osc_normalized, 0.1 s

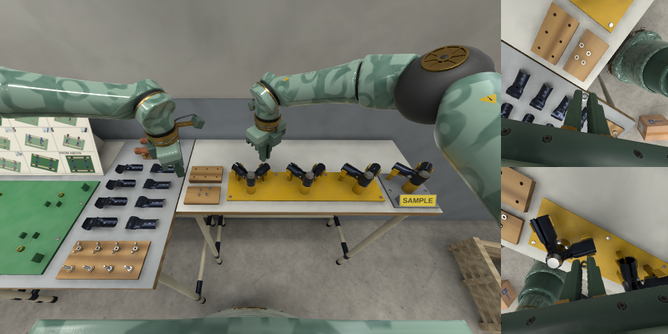R 536 -45 146, -1 0 -100, 64 -77 0, 9. L 459 199 168, 0 0 -100, -94 -35 0, 9. Base. Head 0 50. Camera 120 0 585, 64 0 -76, 0 -100 0

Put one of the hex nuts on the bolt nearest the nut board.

[0.009, 0.025, -0.019, 0.000, 0.000, 0.000, 1.00, 0.000, -0.010, 0.005, -0.062, -0.001, 0.028, 0.99, 0.000, 0.000, 0.000, 0.000, 0.000]
